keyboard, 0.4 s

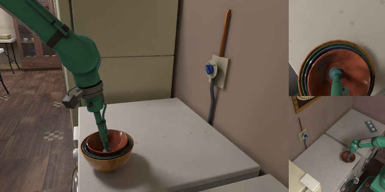R -98 391 496, 17 98 4, 98 -17 -7, 0. Camera 424, 1 37 93, 100 -3 0

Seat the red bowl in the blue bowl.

> a1 f11 s1
